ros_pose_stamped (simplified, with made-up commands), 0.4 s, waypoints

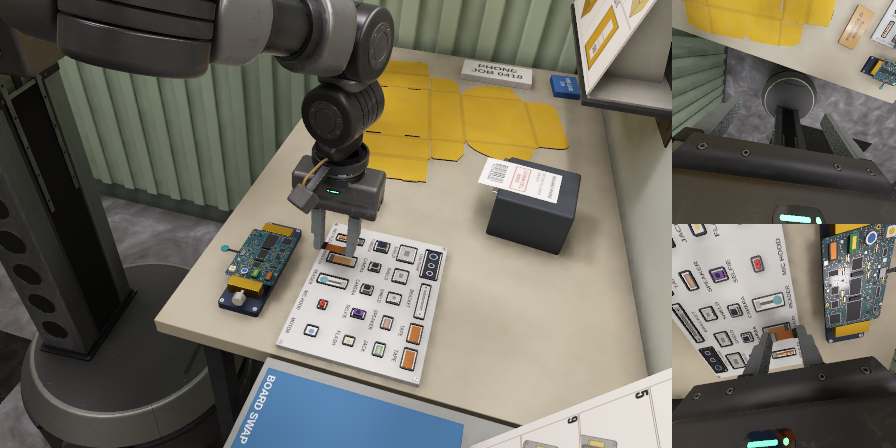R 540 -187 39, -1 0 -100, -100 8 1, 35. L 362 137 308, 0 0 -100, 0 -100 0, 110. Base. Camera 637 -710 530, -14 75 -65, 98 21 4
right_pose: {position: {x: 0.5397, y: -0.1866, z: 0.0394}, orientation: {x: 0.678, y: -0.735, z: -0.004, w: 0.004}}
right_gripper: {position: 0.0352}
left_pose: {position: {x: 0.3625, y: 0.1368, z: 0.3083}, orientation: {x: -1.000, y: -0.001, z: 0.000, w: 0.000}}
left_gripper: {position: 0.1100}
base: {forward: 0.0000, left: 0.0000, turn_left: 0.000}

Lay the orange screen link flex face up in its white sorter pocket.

right_pose: {position: {x: 0.5504, y: -0.1856, z: 0.0317}, orientation: {x: 0.678, y: -0.735, z: -0.001, w: 0.001}}
right_gripper: {position: 0.0300}
left_pose: {position: {x: 0.3622, y: 0.1364, z: 0.3084}, orientation: {x: -1.000, y: -0.001, z: 0.000, w: 0.000}}
base: {forward: 0.0000, left: 0.0000, turn_left: 0.001}
